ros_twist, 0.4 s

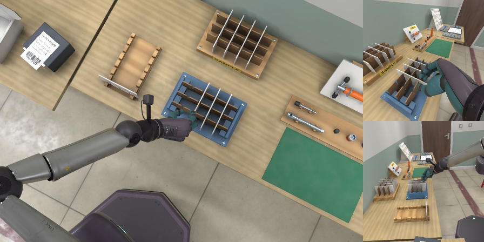R 517 240 123, 51 24 -83, 53 -85 8, 14, tips 15 33 124, 24 62 126, 7 61 125, -10 41 65, -22 40 59. Camera 383 78 1389, 8 12 -99, 77 -64 -1

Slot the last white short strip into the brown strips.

twist: {linear: {x: -0.057, y: 0.117, z: 0.010}, angular: {x: 0.00, y: 0.07, z: 1.00}}
gripper: {position: 0.014}
thumb: {thumb_x: 0.000, thumb_y: 0.000, thumb_z: 0.000}
index: {index_x: 0.000, index_y: 0.000, index_z: 0.000}
middle: {middle_x: 0.000, middle_y: 0.000, middle_z: 0.000}
ring: {ring_x: 0.000, ring_y: -0.002, ring_z: -0.001}
little: {little_x: 0.001, little_y: -0.002, little_z: 0.004}
